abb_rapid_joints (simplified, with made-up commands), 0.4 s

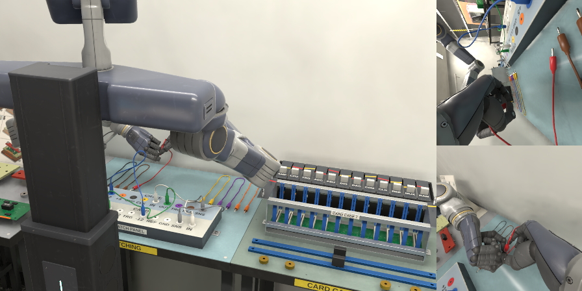R joints 16 57 -66 65 86 -54 24, 545 97 128, -43 64 -64, 89 43 -16, 12, tips 15 28 124, 15 66 125, 6 44 74, -10 40 66, -22 39 59. L joints 45 63 -84 65 124 -75 -153, 538 103 99, 49 -62 -61, 79 62 0, 0, tips 18 -37 106, 19 -51 108, 7 -45 63, -10 -43 56, -22 -42 51. Torso joints 560. Base. Camera -829 -551 787, 88 28 -39, 31 -95 1
T_ROB_R: MoveAbsJ [16.2,57.3,-65.8,65.1,85.6,-53.9,24.5], v10, fine, tool0;
T_ROB_R: g_MoveTo 12.0;
T_ROB_R: Set_thumb [14.8,28.0,124.4];
T_ROB_R: Set_index [15.1,66.3,125.1];
T_ROB_R: Set_middle [6.0,43.7,73.9];
T_ROB_R: Set_ring [-10.1,39.9,66.3];
T_ROB_R: Set_little [-21.7,39.4,59.1];
T_ROB_L: MoveAbsJ [45.1,62.8,-83.6,65.0,124.0,-74.7,-153.4], v10, fine, tool0;
T_ROB_L: g_MoveTo 0.0;
T_ROB_L: Set_thumb [17.6,-37.3,106.0];
T_ROB_L: Set_index [19.2,-51.2,107.6];
T_ROB_L: Set_middle [6.5,-44.9,63.0];
T_ROB_L: Set_ring [-10.2,-43.0,56.2];
T_ROB_L: Set_little [-22.1,-41.8,50.7];
Set_torso [559.8];
Set_base [0.0,0.0,0.0];

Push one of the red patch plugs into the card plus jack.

T_ROB_R: MoveAbsJ [15.8,57.3,-65.5,64.3,85.8,-53.8,23.9], v10, fine, tool0;
T_ROB_R: g_MoveTo 3.5;
T_ROB_R: Set_thumb [15.4,33.1,124.4];
T_ROB_R: Set_index [15.2,59.9,125.2];
T_ROB_R: Set_middle [5.9,43.8,73.9];
T_ROB_R: Set_ring [-10.2,39.9,66.3];
T_ROB_R: Set_little [-21.4,39.5,59.2];
T_ROB_L: MoveAbsJ [45.0,62.8,-83.6,65.0,124.0,-74.7,-153.4], v10, fine, tool0;
T_ROB_L: Set_thumb [17.6,-41.3,104.3];
T_ROB_L: Set_index [20.5,-45.3,103.4];
T_ROB_L: Set_ring [-10.6,-42.5,56.0];
T_ROB_L: Set_little [-21.8,-41.7,50.6];
